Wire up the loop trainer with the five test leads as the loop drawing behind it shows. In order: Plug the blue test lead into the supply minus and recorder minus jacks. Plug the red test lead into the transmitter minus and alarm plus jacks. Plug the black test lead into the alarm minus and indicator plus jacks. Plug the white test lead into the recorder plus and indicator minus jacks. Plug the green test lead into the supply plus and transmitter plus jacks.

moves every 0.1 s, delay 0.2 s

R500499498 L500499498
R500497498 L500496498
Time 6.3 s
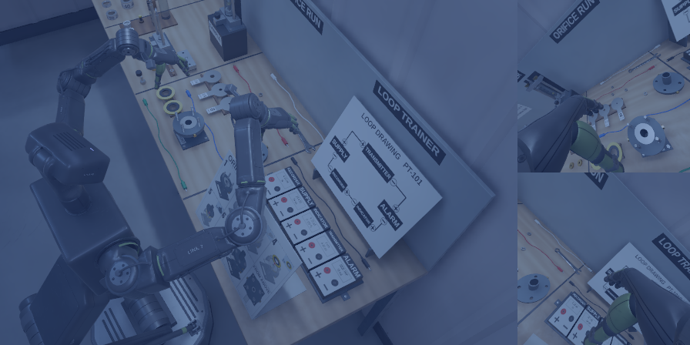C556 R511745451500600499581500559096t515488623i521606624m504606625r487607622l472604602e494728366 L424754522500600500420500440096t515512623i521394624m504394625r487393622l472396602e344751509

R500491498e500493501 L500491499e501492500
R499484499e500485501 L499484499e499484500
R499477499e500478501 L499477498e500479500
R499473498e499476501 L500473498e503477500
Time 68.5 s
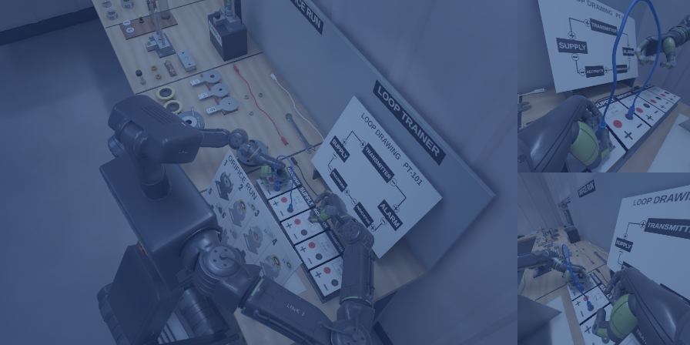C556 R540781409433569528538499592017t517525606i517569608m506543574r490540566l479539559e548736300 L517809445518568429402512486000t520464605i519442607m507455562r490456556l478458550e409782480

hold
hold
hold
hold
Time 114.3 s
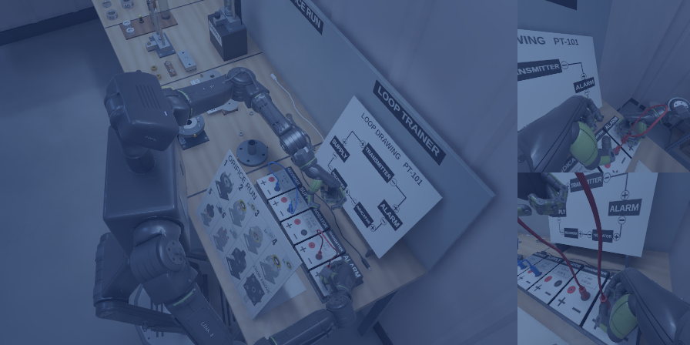C556 R552810374456573552580506560004t516534606i519559608m506545562r490543556l478542551e489771297 L550770405497569427400498503017t517475607i517431608m506456574r490460566l478461560e484741503

R499492500t501495500i498507500r500499505l500499504 L491487551511494501500e477477524
R501491498t501499499i499502500m500500506r500499503l500499503e504495498 L493488551511494502500e477480520
R504487496m500500506r500500506l501499506 L493490550511493502500e477483518
R507481493500500499500r500499505 L493491549511493501500
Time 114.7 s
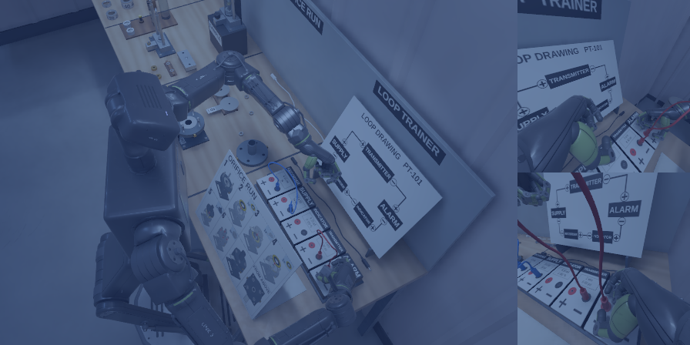C556 R552809374456573552581506559018t516524607i518569607m506544567r490541559l478540553e489770296 L547765425502578438400497493017t517475607i517431608m506456574r490460566l478461560e475732514

R511474491499500499500m500500503 L490498548512493502500
R515465490497500498500r500500502 L488504547514492502500
R519458490496500497500 L487512545515491502500
R521455491495500496500 L486517544515491502500
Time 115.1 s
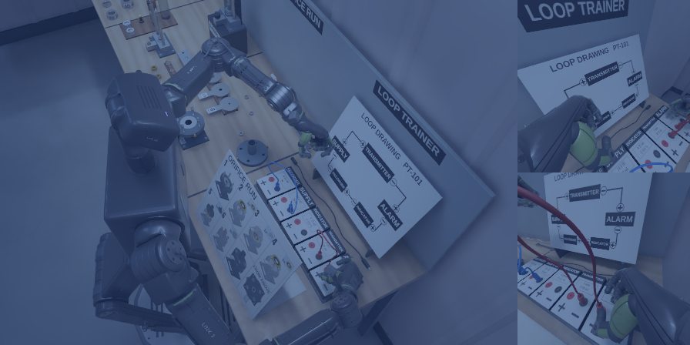C556 R555801371457574552581506559018t517524606i517569607m506544573r490540565l479539559e491767294 L544763447505588452402496482017t517475607i517431608m506456574r490460566l478461560e464727521

R520455495494501496500 L485519544515490502500
R518458500492501495500 L485520543515490502500e484499506
R516462506489501493500 L486522540515491502500e486501505
R514465512487501491500 L488524537514492502500e489503504
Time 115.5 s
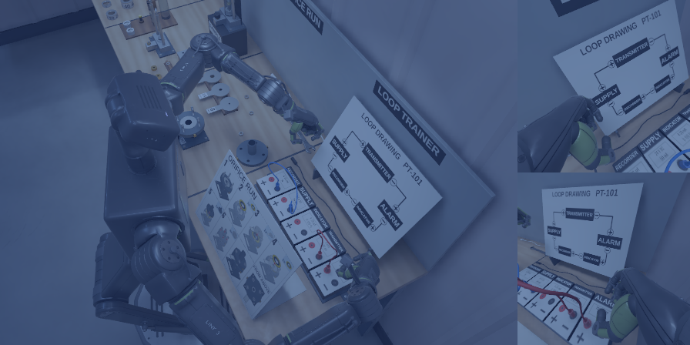C556 R565783367461580546581506558018t517524606i517569607m506544574r490540566l479539559e499758295 L538770468508596473406499467017t517475607i517431608m506456574r490460566l478461560e455726525

R513468516486501490500 L489529532511493502500
R511471518485501490500 L490532526509494501500
R510471520484501489500 L492531519507495500500
R508475521484502489500 L494529513506497500500
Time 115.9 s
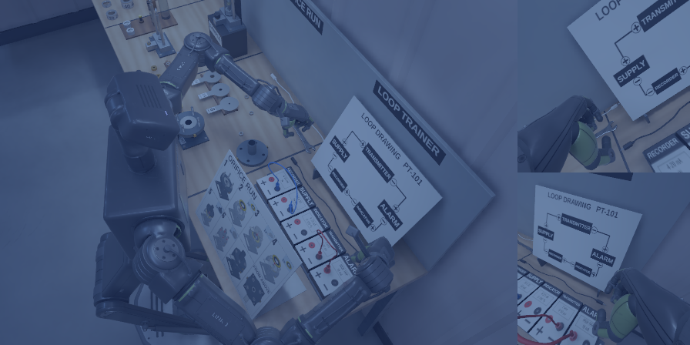C556 R572769371473591531583506556018t517524606i517569607m506544574r490540566l479539559e507748301 L533782485506600494410503456017t517475607i517431608m506456574r490460566l478461560e449728527

R506481522485502489500 L496520508504498501500
R504486524485501489500 L498512504
R502490525485501490500 L499505501
R500492526484502490500
